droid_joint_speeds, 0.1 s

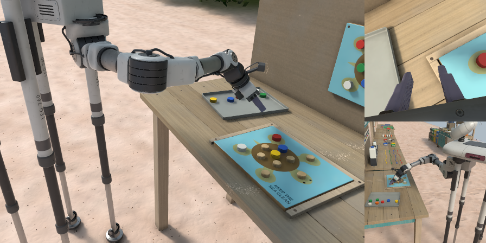R joints 37 96 -97 115 -122 56 59, 787 224 88, 56 33 -76, 51 -86 0, 42. Torso joints 649. Base. Camera 866 -817 570, -30 82 -49, 93 35 3

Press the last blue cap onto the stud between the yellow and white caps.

[-0.35, -0.01, -0.08, 0.17, -0.07, 0.07, 0.14, 0.62, 0.036, 0.000, 0.000, 0.00]
